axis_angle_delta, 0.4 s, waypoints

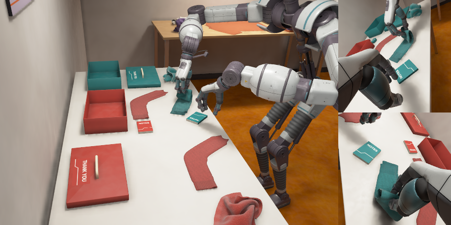R 648 -102 75, -15 -12 -98, 78 60 -19, 6, tips 22 46 152, 30 72 154, 6 73 154. L 640 210 103, 1 -1 -100, -46 89 -1, 41, tips 21 -28 154, 30 -88 155, 6 -89 155. Base. Camera 1267 1401 789, -29 -83 -47, -95 32 2

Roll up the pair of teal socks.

right position: 1.8 1.9 -0.2; rotation: -0.52 0.55 0.66 13.5; gripper: 0.0; thumb: 0.0 0.7 -0.2; index: 0.0 -0.6 -0.1; middle: 0.0 -0.2 -0.1
left position: 0.0 -0.1 0.0; rotation: 0.06 0.01 -1.00 0.5; gripper: 4.1; thumb: 0.0 0.0 0.0; index: 0.0 0.1 0.0; middle: 0.0 0.0 0.0
base: 0.0 0.0 0.0
